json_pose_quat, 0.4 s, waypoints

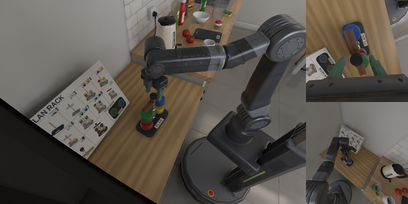R 415 351 225, 0 0 -100, -100 -4 0, 60. Camera 76 671 757, 45 -42 -78, -67 -74 2
{"arm": {"position": [0.415, 0.351, 0.225], "rotation": [0.001, 0.721, -0.693, 0.002], "gripper": 0.060}}

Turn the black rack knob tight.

{"arm": {"position": [0.386, 0.323, 0.283], "rotation": [0.002, 0.721, -0.693, 0.002]}}
